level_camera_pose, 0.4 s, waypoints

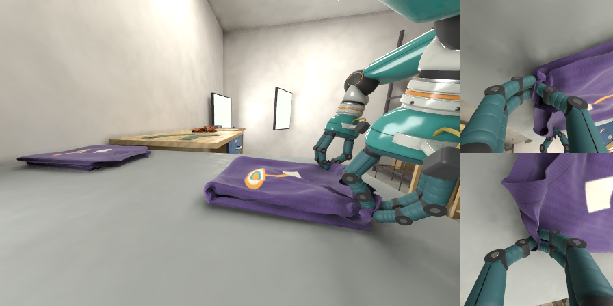R 293 130 440, -24 97 0, -97 -24 3, 0, tips 0 -6 141, 12 8 145, -12 9 145. L 220 128 212, 1 95 30, -80 -18 58, 0, tips 0 6 142, 12 -9 145, -12 -9 145. Base. Head -26 12. Camera 164, 0 21 98, 100 0 0
R573532360476597500403476503000t500500500i500500500m500500500 L555532303501595530420482558000t500500500i500500500m500500500 B500500500 E500500

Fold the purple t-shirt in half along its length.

R575533360476597500403476503029t500484504i500513502m500514502 L556532302501595530420482558028t500517504i500488502m500488502
